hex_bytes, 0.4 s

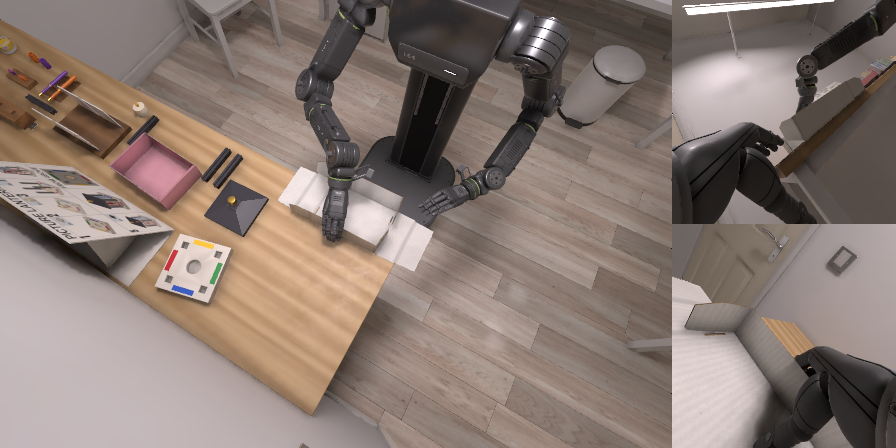R -4 912 367, -4 97 -23, -16 -24 -96, 81, tips 11 -10 102, 17 81 106, 3 90 106, -11 90 102, -24 87 86. L 260 947 434, -71 61 -36, 54 79 28, 81, tips 12 10 103, 18 -89 104, 3 -90 106, -11 -90 102, -23 -88 86. Base. Camera 1734, -2 93 38, 100 2 0

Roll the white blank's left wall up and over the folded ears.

7FB80280080080080023E80D80180080780C8068008008008008008008008008007678B3A498236E673F000800800800800800800800800800800800800800800800800800800
